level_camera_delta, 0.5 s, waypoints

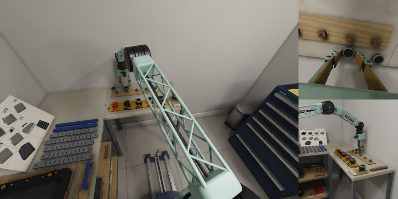R -251 748 1028, -2 99 13, -99 0 -17, 61. Base. Camera 780, 0 68 74, 100 0 0

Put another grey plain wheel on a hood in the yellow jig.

R500500500500500500478
